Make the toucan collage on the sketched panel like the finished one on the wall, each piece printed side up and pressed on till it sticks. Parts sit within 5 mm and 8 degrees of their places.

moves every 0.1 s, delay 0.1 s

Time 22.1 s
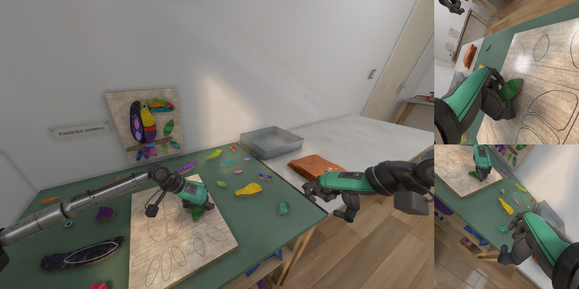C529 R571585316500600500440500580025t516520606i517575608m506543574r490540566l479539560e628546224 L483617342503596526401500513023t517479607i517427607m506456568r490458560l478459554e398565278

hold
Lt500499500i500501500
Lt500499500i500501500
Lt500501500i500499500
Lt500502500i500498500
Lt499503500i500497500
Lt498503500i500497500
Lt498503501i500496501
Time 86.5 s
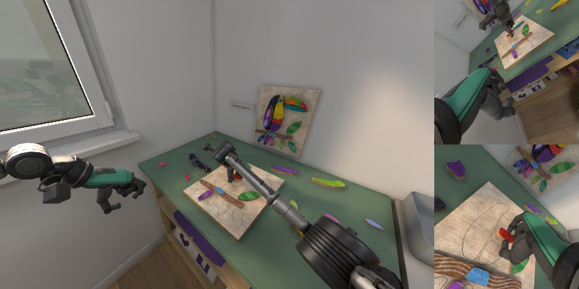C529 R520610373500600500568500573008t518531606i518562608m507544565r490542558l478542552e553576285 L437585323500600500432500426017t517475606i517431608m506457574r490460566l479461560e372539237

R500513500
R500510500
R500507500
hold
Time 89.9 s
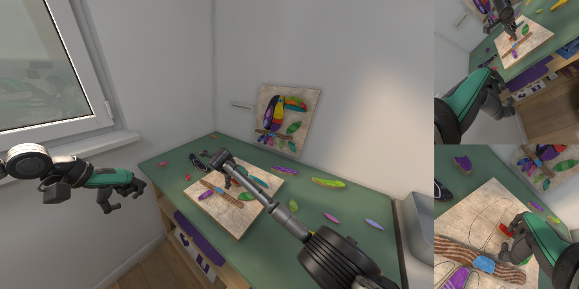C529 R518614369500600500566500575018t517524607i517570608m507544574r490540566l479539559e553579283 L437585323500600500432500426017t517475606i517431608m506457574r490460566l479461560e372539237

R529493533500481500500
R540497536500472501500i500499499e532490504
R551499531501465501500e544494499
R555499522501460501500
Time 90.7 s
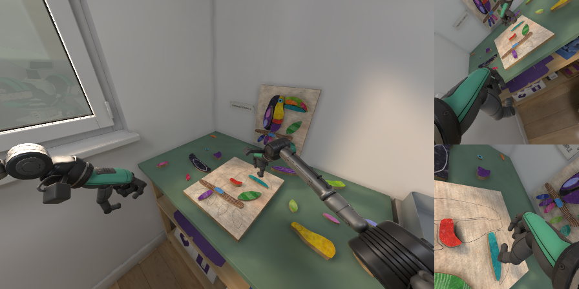C529 R548611385500600499495501600021t517522607i517572608m507544574r490540566l479539559e580575281 L437585323500600500432500426017t517475606i517431608m506457574r490460566l479461560e372539237

R544502451501463501500
R540501446500466501500
R536502443499469500500
R534502442499471500500
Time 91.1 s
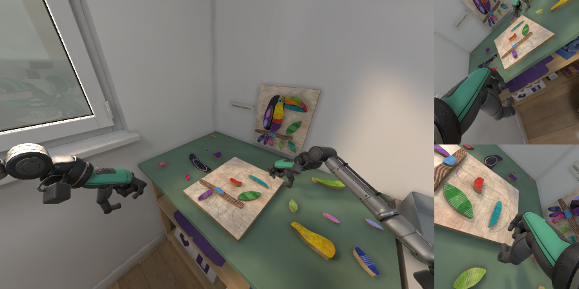C529 R569612366500600501440499580021t517522607i517572608m507544574r490540566l479539559e599577267 L437585323500600500432500426017t517475606i517431608m506457574r490460566l479461560e371539237

R532502441499473501500
R531502440499474501500e531490460
R530502440499475500500
R529502439499476500500
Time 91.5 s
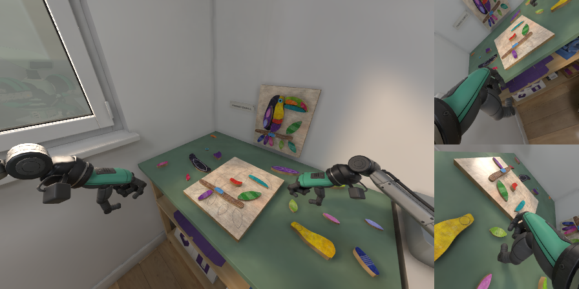C529 R581612345500600501417499556021t517522607i517572608m507544574r490540566l479539559e612576250 L437585323500600500432500426017t517475606i517431608m506457574r490460566l479461560e372539237

R528501440499477500500
R527501441498478500500
R524502446498480500500
R521502453498482500500
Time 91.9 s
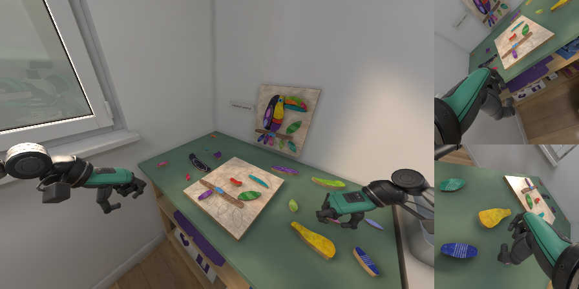C529 R594613318500600502402500522021t517522607i517572608m507544574r490540566l479539559e622567233 L437585323500600500432500426017t517475606i517431608m506457574r490460566l479461560e372539237

R516502462499486500500
R511501471499490500500
R505501483
R502500493
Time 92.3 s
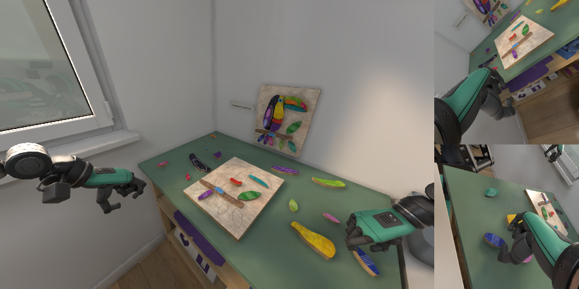C529 R601613302500600502400500502021t517522607i517572608m507544574r490540566l479539559e626556223 L437585323500600500432500426017t517475606i517431608m506457574r490460566l479461560e372539237

R500500498499499500500
hold
hold
R503507499
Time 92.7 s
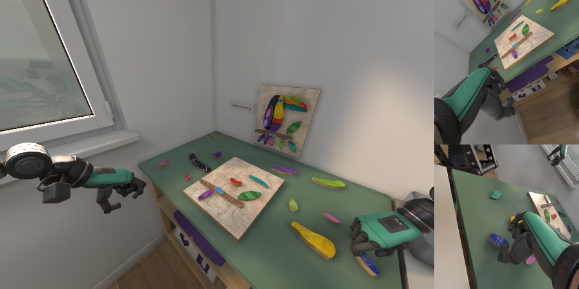C529 R601614301500600501400500500021t517522607i517572608m507544574r490540566l479539559e626556222 L437585323500600500432500426017t517475606i517431608m506457574r490460566l479461560e372539237

R505515499499500500500
R504517499e499504503
R501515500e499504502
R500511500
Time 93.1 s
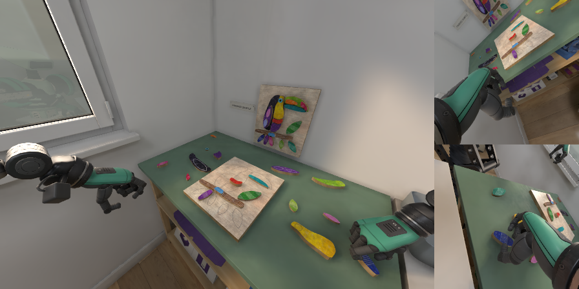C529 R602618300500600500400500500021t517522607i517572608m507544574r490540566l479539559e626557223 L437585323500600500432500426017t517475606i517431608m506457574r490460566l479461560e372539237

R499508500
R500504500
hold
hold
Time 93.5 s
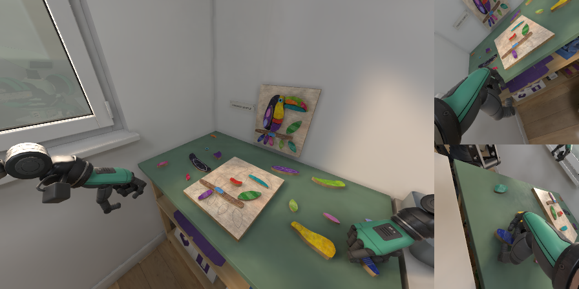C529 R602622300500600500400500500021t517522607i517572608m507544574r490540566l479539559e626559223 L437585323500600500432500426017t517475606i517431608m506457574r490460566l479461560e372539237

hold
Rt500505500i500494500
Rt500511499i501489500
Rt500511499i501488500
Rt501508500i501495500
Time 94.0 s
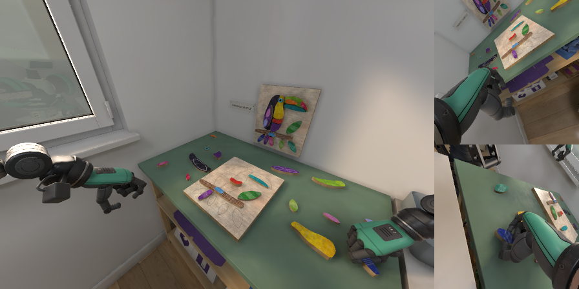C529 R602622300500600500400500500011t517528607i517565608m507544574r490540566l479539559e626559223 L437585323500600500432500426017t517475606i517431608m506457574r490460566l479461560e372539237

Rt500497499i500499498
Rt500499498i501497497m500500497r500500497l500500498
hold
Rt501503499i501496499m500500497r500500497l501500497
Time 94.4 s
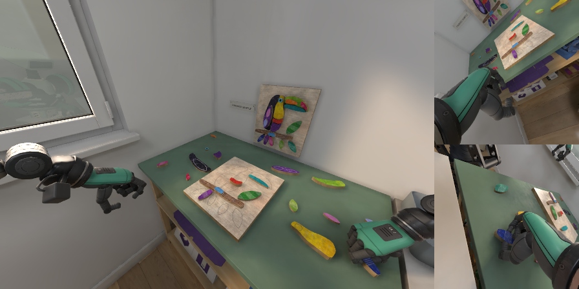C529 R602622300500600500400500500013t517526606i518564607m507544572r490540565l479539558e626559223 L437585323500600500432500426017t517475606i517431608m506457574r490460566l479461560e372539237

Rm500500497r500500497
Rt500503499i500496499m500500497r500500497l501501498
R500496500i500495499m500500497r500500497l500500498
R500490500m500500497r500500497l500500498
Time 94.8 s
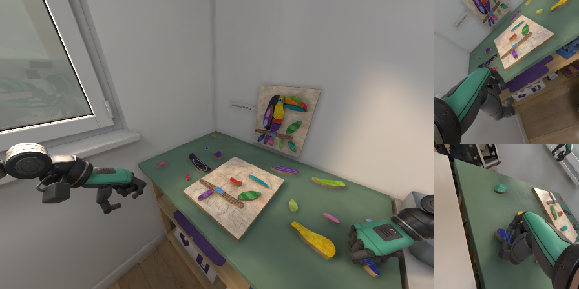C529 R602622300500600500400500500011t518528606i518564608m507544568r490540561l479540555e626559223 L437585323500600500432500426017t517475606i517431608m506457574r490460566l479461560e372539237

R495486506
R486485516i501495498m500501498r500501498l500501498
R476486528
R467488539
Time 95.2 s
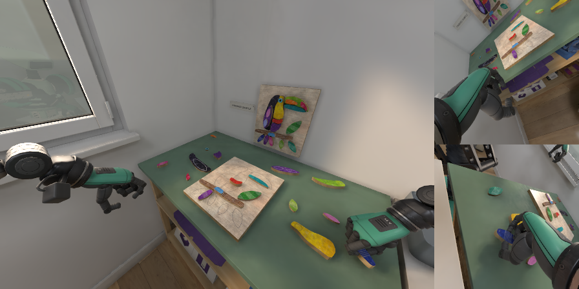C529 R599617305500600500400500500011t517528607i518564608m507544565r490540558l479540553e625559225 L437584323500600500432500426017t517475606i517431608m506457574r490460566l479461560e372539237

R460490546m500500499r500502499l500501499
R457491549
R455491549
R454492548
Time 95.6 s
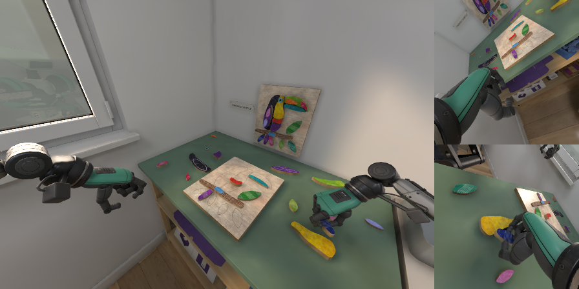C529 R582613323500600499400500500011t517528607i518564608m507545564r490542557l478541552e616573243 L437585323500600500432500426017t517475606i517431608m506457574r490460566l479461560e372539237

R453493547
R452494545
R450494543501501500500
R449494541501502500500
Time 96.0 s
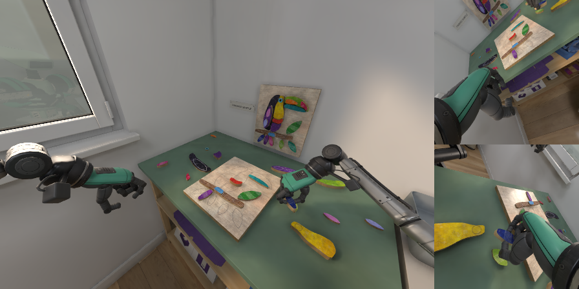C529 R563610343500600499400500500011t517528607i518564608m507545564r490542557l478541552e602576265 L437585323500600500432500426017t517475606i517431608m506457574r490460566l479461560e372539237

R447495539501507500500
R445496536502516500500
R442496531502524500500
R440496527501531500500
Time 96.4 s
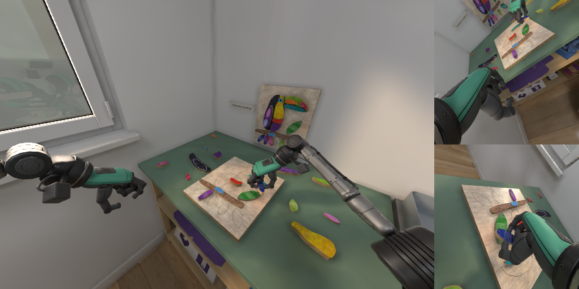C529 R540608359501600499401501514011t517528607i518564608m507545564r490542557l478541552e586573279 L437585323500600500432500426017t517475606i517431608m506457574r490460566l479461560e372539236

R438497521501535501500
R437498516501537501500e478507504
R436500508501539500500
R436500501501540500500
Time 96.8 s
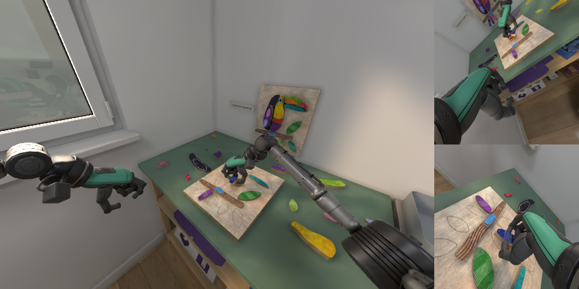C529 R514607367501600498419502559011t517528607i518564608m507545564r490542557l478541552e574575283 L437585323500600500432500426017t517475606i517431608m506457574r490460566l479461560e372539237

R439501495502539501500
R446503492502536501500
R457506491501529501500
R468508492500519500500
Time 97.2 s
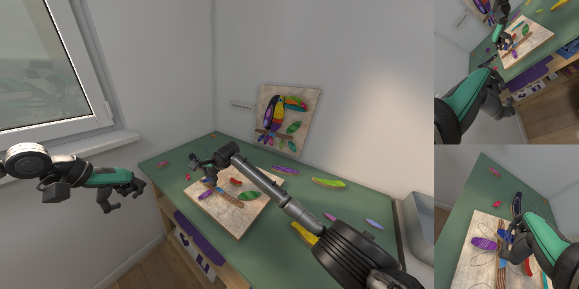C529 R490607365500600500460500592011t517528607i518564608m507545564r490542557l478541552e561577284 L437584323500600500432500426017t517475606i517431608m506457574r490460566l479461560e372539237

R480508494500511500500
hold
hold
hold
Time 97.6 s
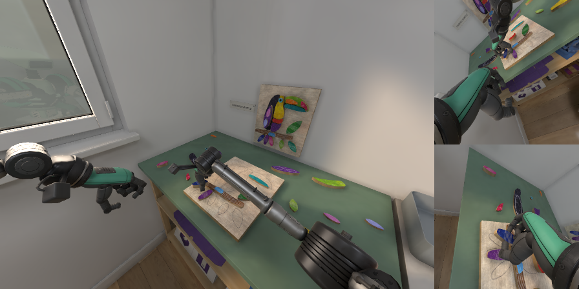C529 R483610363500600500473500596011t517528607i518564608m507545564r490542557l478541552e552578284 L437584323500600500432500426017t517475606i517431608m506457574r490460566l479461560e372539237

hold
R499506499500501500500
R499512498500503500500
R499513498
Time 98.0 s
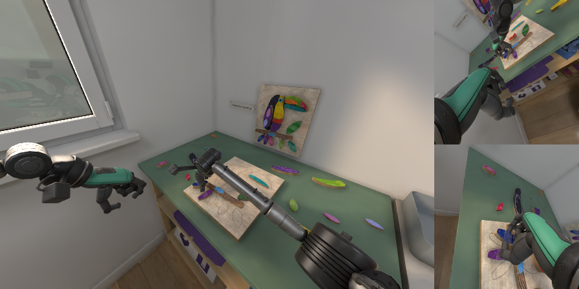C529 R483611363500600500474500597011t517528607i518564608m507545564r490542557l478541552e552578284 L437584323500600500432500426017t517475606i517431608m506457574r490460566l479461560e372539237

R500511499
R500509499
R500507500
R500504500
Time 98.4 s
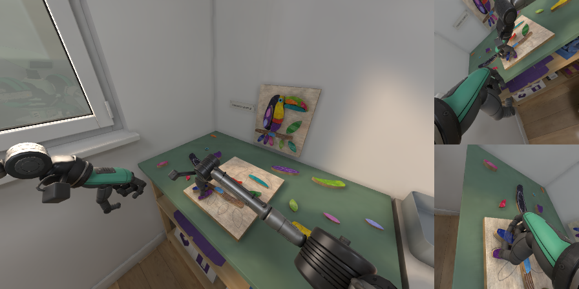C529 R483616363500600500475500597011t517528607i518564608m507545564r490542557l478541552e552580283 L437584323500600500432500426017t517475606i517431608m506457574r490460566l479461560e372539237

hold
hold
R501499500
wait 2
Rt500501500i500497499
Rt500500499i500499500
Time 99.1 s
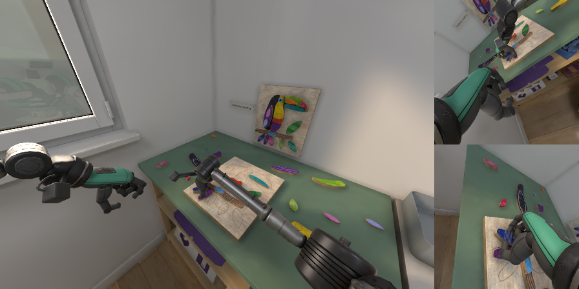C529 R483617363500600500475500597011t517528607i518564608m507545564r490542557l478541552e552581282 L437584323500600500432500426017t517475606i517431608m506457574r490460566l479461560e372539237

Rt500499500i500501500
Rt500498500i500502500
Rt500497500i500502499
Rt500497500i500503499
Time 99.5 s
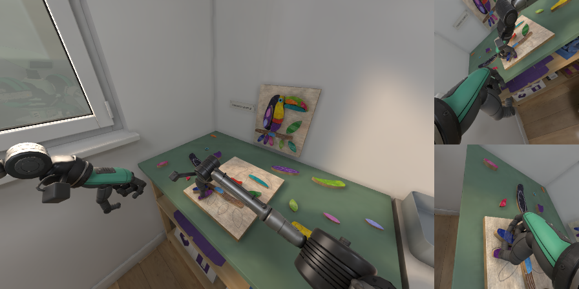C529 R483617363500600500475500597013t517527607i517566609m507545564r490542557l478541552e552581282 L437584323500600500432500426017t517475606i517431608m506457574r490460566l479461560e372539237

Rt500497500i500502500
Rt499497500
hold
hold
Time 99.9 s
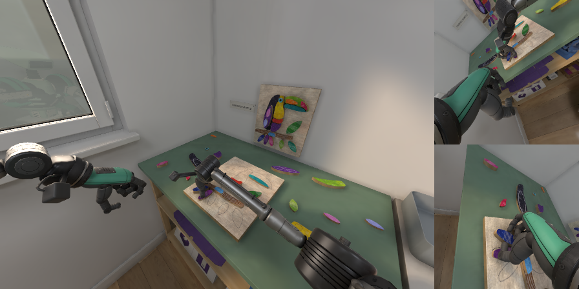C529 R483617363500600500475500597017t518525606i517568608m507545564r490542557l478541552e552581282 L437584323500600500432500426017t517475606i517431608m506457574r490460566l479461560e372539236

R500495499
R500487500t500502500i499501499m500499504r500500502l500499502
R501486495i500500499m500500506r500500504l500499504
R504494484m500499507r500499503l500499503
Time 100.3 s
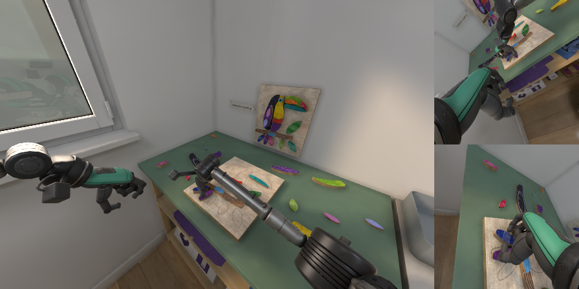C529 R483615363500600500475500597019t517523606i517568608m507544564r490542557l478541552e552580283 L437584323500600500432500426017t517475606i517431608m506457574r490460566l479461560e372539237

R505503482m500500505l501498503
R503505490m500500504r500498504l501498503
R501505497r500499505
R500505500
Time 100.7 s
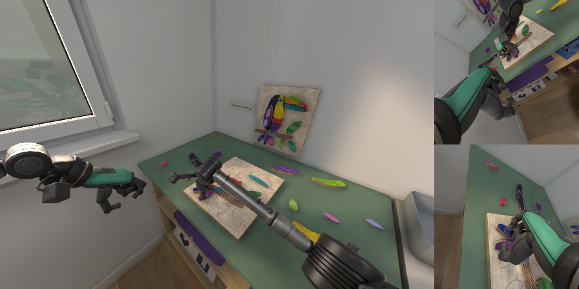C529 R484614358500600500475500597016t517525606i517568608m507544573r490541562l479538557e555583281 L437584323500600500432500426017t517475606i517431608m506457574r490460566l479461560e371539237

R500504500l500501501
R500504500
R500505499l500501501
Ri499501502
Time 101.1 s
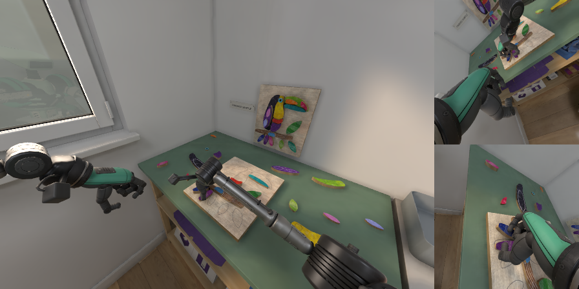C529 R484615358500600500475500597016t517525606i518568606m507544574r490540566l479539558e555583281 L437584323500600500432500426017t517475606i517431608m506457574r490460566l479461560e372539237

Rl500500501
Ri499502503
hold
R500501499t499494500i498509502
R500494499t499491501i498514502
R506489504500501499500i498515502
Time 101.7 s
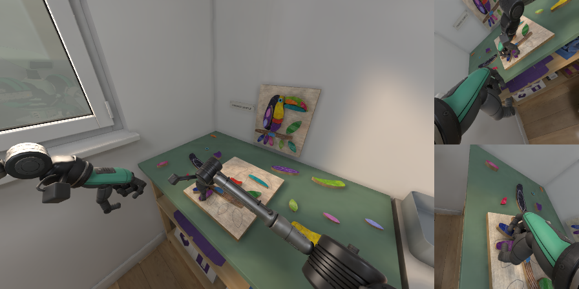C529 R484615358500600500475499597018t517524606i517569607m507544574r490540566l479539560e555583281 L437584323500600500432500426017t517475606i517431608m506457574r490460566l479461560e372539237

R516488511500502499500i499507500
R530491518500503498500t500499500i500498499e514491505
R542495524500504498500i501495499e520491504
R551498527501505497500e522492502
